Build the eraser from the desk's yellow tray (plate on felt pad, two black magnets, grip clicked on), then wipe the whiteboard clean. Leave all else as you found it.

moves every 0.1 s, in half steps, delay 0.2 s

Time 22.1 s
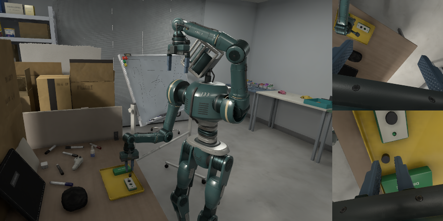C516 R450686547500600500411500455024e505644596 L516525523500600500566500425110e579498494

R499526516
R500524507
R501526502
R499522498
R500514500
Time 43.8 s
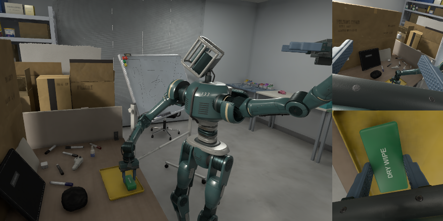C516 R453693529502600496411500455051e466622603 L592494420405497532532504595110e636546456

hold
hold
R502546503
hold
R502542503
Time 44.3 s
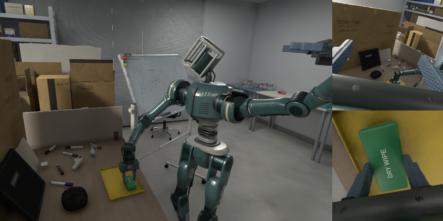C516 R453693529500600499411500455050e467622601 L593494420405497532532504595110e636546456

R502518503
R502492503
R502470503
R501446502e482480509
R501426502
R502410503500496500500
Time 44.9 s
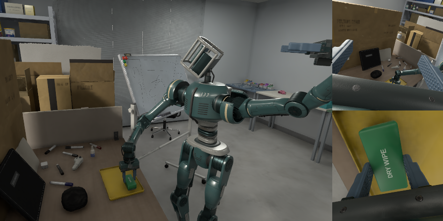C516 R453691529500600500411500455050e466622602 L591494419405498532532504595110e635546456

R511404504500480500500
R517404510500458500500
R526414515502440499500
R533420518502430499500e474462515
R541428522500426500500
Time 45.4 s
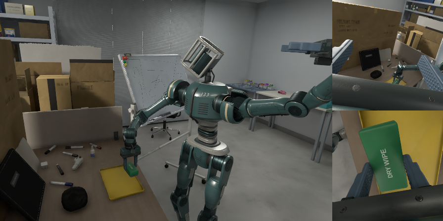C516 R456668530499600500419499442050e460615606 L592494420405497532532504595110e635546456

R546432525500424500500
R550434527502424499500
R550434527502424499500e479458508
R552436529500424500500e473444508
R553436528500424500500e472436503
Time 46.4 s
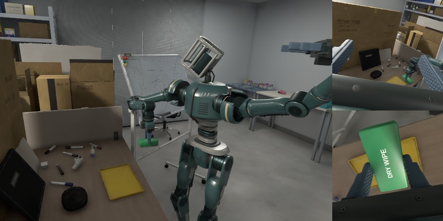C516 R480632544500600499539500408050e448591610 L592494420405497532532504595110e635546456

R507492502
hold
R500502500500500500500
R500500500
B499500499
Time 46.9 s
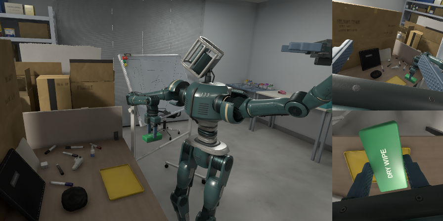C516 R485626546500600500559500419050e446584610 L592494420405497532532504595110e635546456

B493504492
B483512479
R503498500500500500500 B471522465
R506498501 B462528455
B458532449
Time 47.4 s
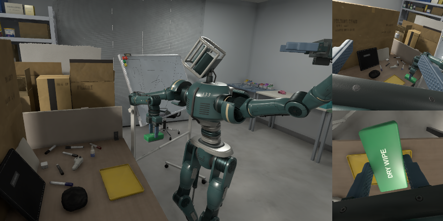C516 R489626551500600500556500417050e451584614 L590494420407498536536504593110e636546455

B458532449
B462528454
B471521464
B482514477
B493505490
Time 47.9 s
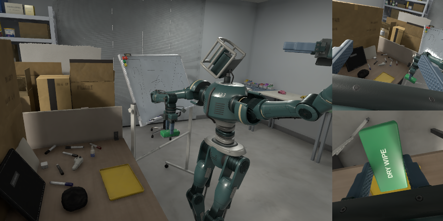C516 R513626566500600500541500409050e486585635 L591494419415497552552504585110e641546446

B500497493
B502490484
B500485472
B498481461
B498477452
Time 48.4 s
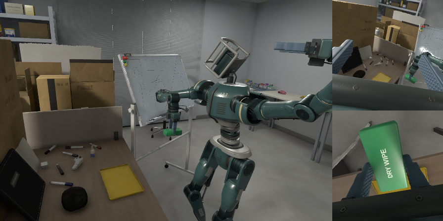C516 R515626572500600500535500406050e495585642 L584494421418497557557504582110e638546444

B498473443
B497469435
B497466430
B497464426
B496463423
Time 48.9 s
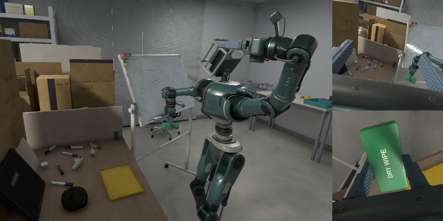C516 R512626604500600500516500401050e506585674 L549494442431498572572504569110e609546453

B496463422
B496463422
B497464424
B497466429
B497469434
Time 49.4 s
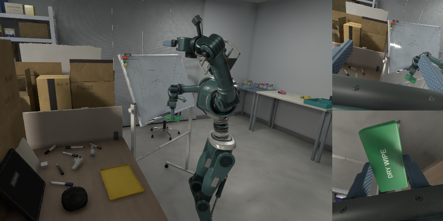C516 R519626648500600500487500401050e532585716 L509494482454498589589504546110e569546475

B498472440
B498475448
B499479458
B499485468
B500490479
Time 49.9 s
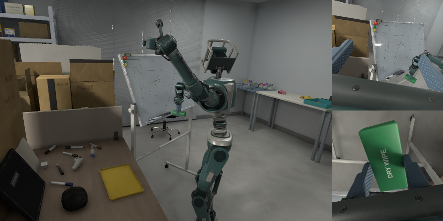C516 R533626679500600500465500406050e563585744 L486494520475498597597504525110e542546501

B500495489
hold
hold
hold
hold
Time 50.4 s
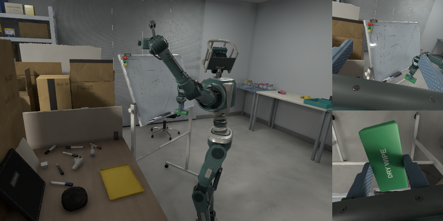C516 R537626686500600500460500408050e573585751 L482494530480498598598504520110e535546510

hold
hold
hold
R484482499504502505500
R466462501507502512500e475468494
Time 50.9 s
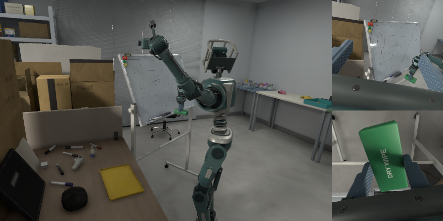C516 R537626686500600500461500408050e572585751 L482494530480497598598504520110e535546510

R446442501510504520500e467442492
R436432501512504523500e464424485
R428422501515506526500e460424480
R424418502516506528500e465422476
R424418502516506528500e470424473
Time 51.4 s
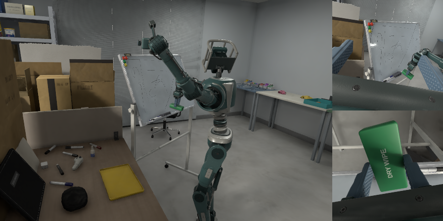C516 R525613686485599508458501409050e566574749 L482493530480497598598504520110e535546510

R421414501517504530500e476416471
R424418502516504528500e480428470
R424414502516506528500
R425414503516506528500
R424414502515506531500
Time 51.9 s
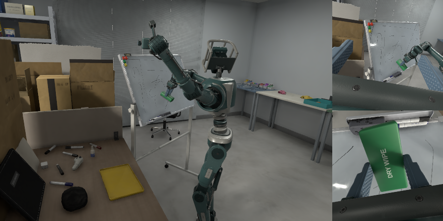C516 R504591687462589524452503412050e558554742 L482494530480497598598504520110e535546510

R427416502514506529500
R427414502516506528500
R426414501516506528500
R426414501517504530500e486460458
R426414501517504530500e489462458
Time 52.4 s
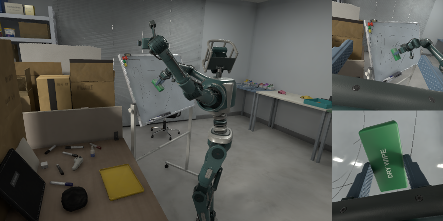C516 R484569688443572539447503415050e553543732 L482494530480497598598504520110e535546510

R428416501516504528500e488466457
R436424501514504525500
R446434501511504522500
R456446501509504518500
R466460501508502514500
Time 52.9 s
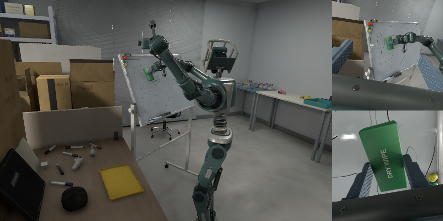C516 R466547688430550550443501418050e549534721 L482494530480497598598504520110e535546510

R480478500506500508500
R493490500
hold
hold
hold
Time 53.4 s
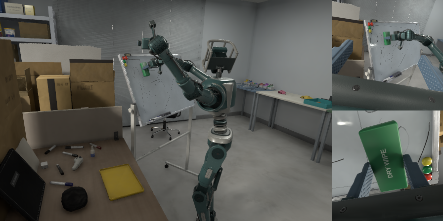C516 R459540688426542553441500419050e547532715 L482494530480497598598504520110e535546510

R472524483
R443548467
R430558463
R435550469
R446542481e475522454
R453532490
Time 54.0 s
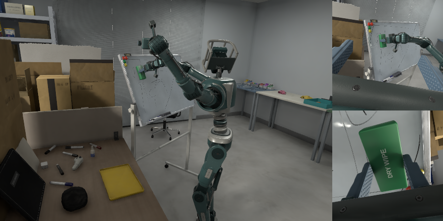C516 R450547683427542553441500419050e541537708 L481494530480498598598504520110e535546510

R462524496
R470520500
R475512506
R477506510
R488504507
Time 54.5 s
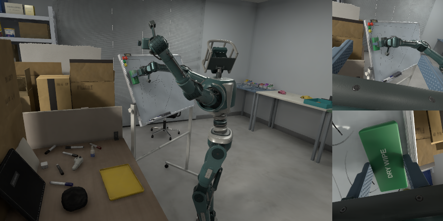C516 R438556680426542553441500419050e536542698 L482494530480498598598504520110e535546510

R492504506
hold
hold
R486492505
R478480507
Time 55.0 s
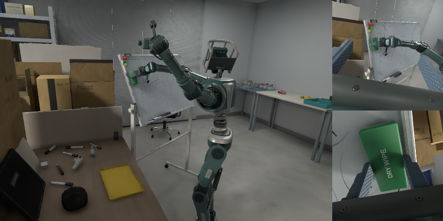C516 R436556681426542553442500419050e536543697 L482494529480497598598504520110e535546510

R475464514
R480458523
R497470540
R514482552
R508472551
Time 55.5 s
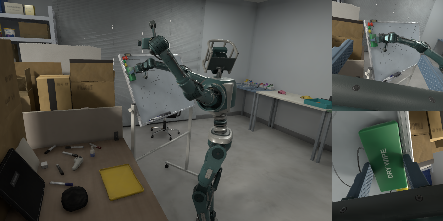C516 R433548682426542553442500419050e535542692 L482494529480497598598504520110e535546510

R489454543
R477444532
R477448530
R495466541e509480506
R514482552
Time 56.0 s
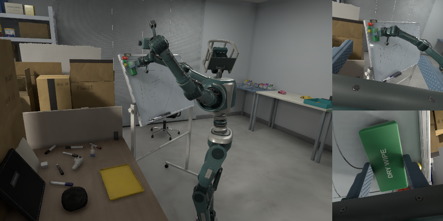C516 R433537691426542553442500419050e537538694 L482494529480497598598504520110e535546510

R509474553
R493464538
R492490516
R501522504
R498512507
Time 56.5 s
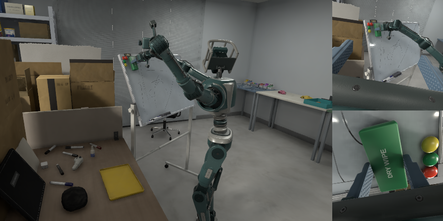C516 R434529699426542553441500419050e539534696 L482494529480497598598504520110e535546510

R490484520
R505478544
R533494568
R554500592e544492619
R564502602e554496617
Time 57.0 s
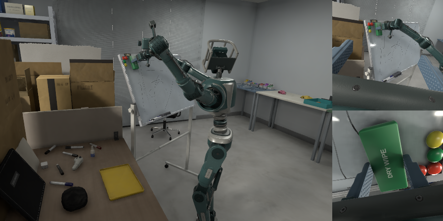C516 R436528703426542553442501419050e540533698 L482494529480497598598504520110e535546510

R564502602e560502607
R561504599501502502500e563510598
R562504601e564512589
R565506601e569518583
R565506601e571520575
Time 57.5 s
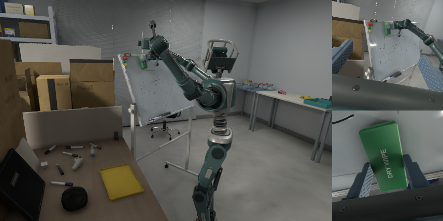C516 R453527726426542553441500419050e554533726 L482494529480497598598504520110e535546510

R565508601e574524569
R564506599e573524561
R565508601e573528555
R564508599e573528548
R560508595
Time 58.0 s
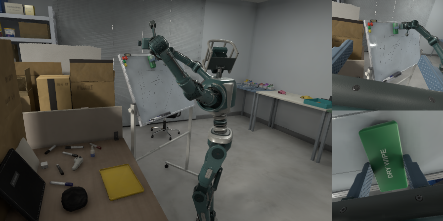C516 R471528750426542553441500419050e572538745 L482494529480497598598504520110e535546510

R538506564
R512506529
hold
hold
R521504544
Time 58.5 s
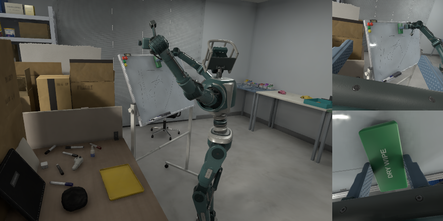C516 R481528765427542553441500419050e585542753 L482494529480497598598504520110e535546510

R549502583
R564502607
R565502604e562524519
R564504602e559522516
R562506601
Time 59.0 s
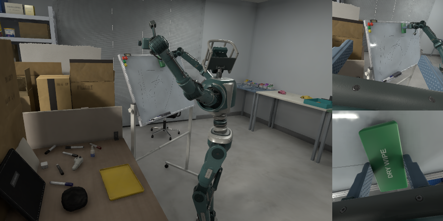C516 R492528780426542553441499419050e592546756 L482494529480497598598504520110e535546510

R566508603
R565510601
R565510601
R564512599
R564512599
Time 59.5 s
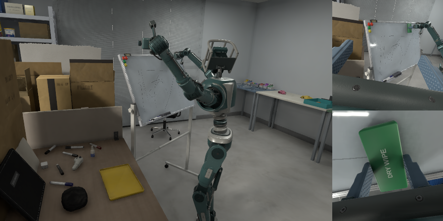C516 R510528804426542553441500419050e605552759 L482494529480497598598504520110e535546510

R560512595501500502500
R539510566
R512508529
hold
hold
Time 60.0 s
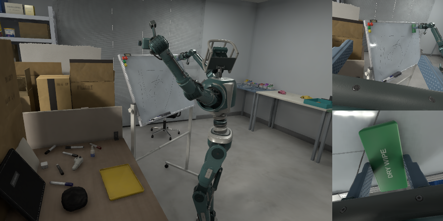C516 R524529823426542553441499419050e610554760 L482494529480497598598504520110e535546510

R519502543e503490498
R545500581
R560502600
R560510595
R561538572
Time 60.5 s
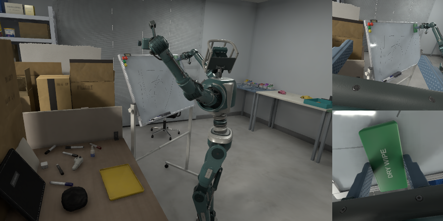C516 R531528833426542553441499419050e610552759 L482494529480497598598504520110e535546510

R560568547
R555592524
R546602501
R525602474
R503590450
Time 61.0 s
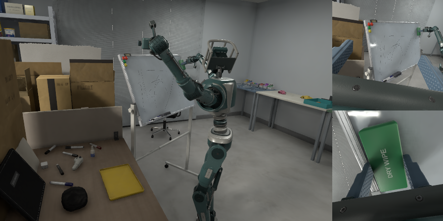C516 R547542845427542554441500419050e615557760 L482494529480497598598504520110e535546510

R467556429
R441524417
R423502410501498502500
R418494409
R419494411
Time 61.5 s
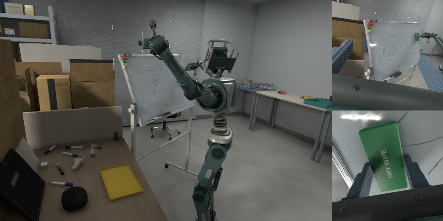C516 R544556829427542554441500419050e634569757 L482494529480497598598504520110e535546510

R419494411
R420496410
R419498408
R420498410501500502500
R421498411
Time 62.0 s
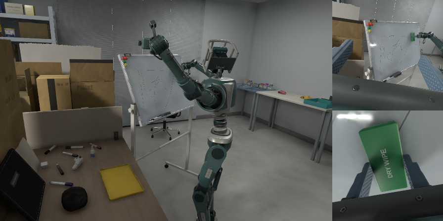C516 R525554806427542553441500419050e630567758 L482494529480497598598504520110e535546510

R421498411e444476509 Le500498500
R421500411e440474507
R423500410e434472505
R422504409e428472501
R424504407
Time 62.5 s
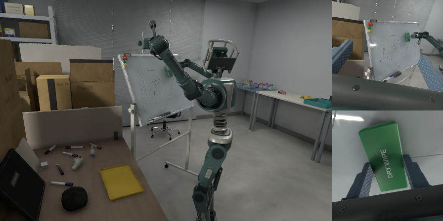C516 R507552782427542554441500419050e616562760 L482494529480497598598504520110e535546510

R425506409
R425504409
R425504409
R426504411e411474474
R426506411e411474467
